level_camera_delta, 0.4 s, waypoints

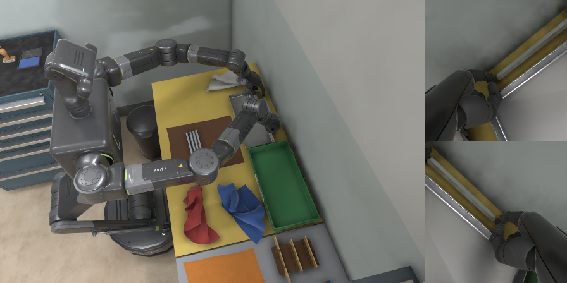R 166 1016 661, -16 98 -6, 93 17 33, 0, tips 33 78 95, 29 110 121, 5 40 64, -10 37 59, -22 37 55. L 119 1017 869, -17 99 -3, -97 -17 -17, 0, tips 32 -78 95, 29 -110 122, 5 -40 64, -10 -38 58, -22 -38 55. Base. Camera 1037, -5 86 52, 100 6 0

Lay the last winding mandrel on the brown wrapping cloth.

R499500504500501499500t500501500m500500500r500500500l500500500 L501500497500501500500t500500500i500500500m500500501r500500500l500500500 B500500500
